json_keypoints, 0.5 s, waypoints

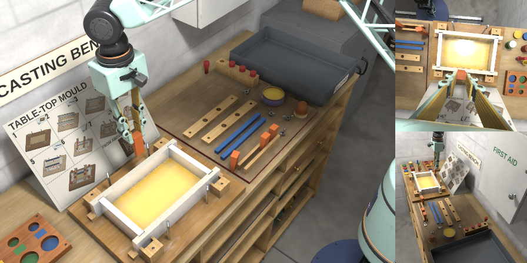R 734 503 235, -6 -1 -100, 6 100 -2, 28. Camera 85 977 996, 47 -54 -70, -76 -65 0
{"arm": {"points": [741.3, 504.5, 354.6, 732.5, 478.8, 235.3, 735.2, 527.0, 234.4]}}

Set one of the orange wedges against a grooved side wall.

{"arm": {"points": [769.6, 639.2, 328.6, 759.6, 618.5, 208.8, 760.9, 661.5, 209.0]}}
